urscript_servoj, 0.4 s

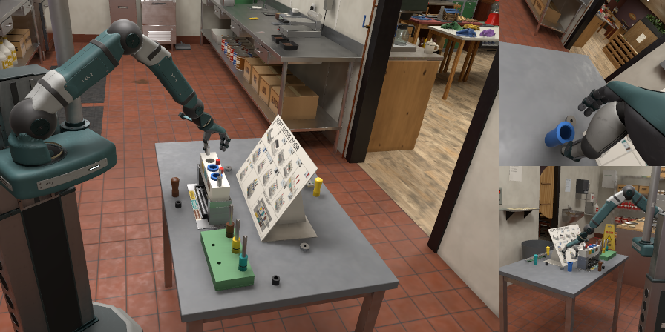R joints -83 49 95 -1 0, 127 632 956, 0 1 -100, 13 99 1, 60, tips 15 9 124, 21 84 125, 4 84 125. Torso joints 748. Base. Camera 1157 -431 1714, -55 68 -49, 75 65 7
servoj([-1.4404, 0.8536, 1.6566, -0.0224, 0.0036])
rq_move(96)
set_thumb([0.015, 0.009, 0.124])
set_index([0.021, 0.084, 0.125])
set_middle([0.004, 0.084, 0.125])
set_torso([0.748])
set_base([0.000, 0.000, 0.0000])

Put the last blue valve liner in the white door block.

servoj([-1.4395, 0.9390, 1.6314, -0.0854, 0.0028])
rq_move(120)
set_thumb([0.015, 0.014, 0.124])
set_index([0.021, 0.080, 0.125])
set_middle([0.004, 0.081, 0.125])
set_base([0.000, 0.000, 0.0003])
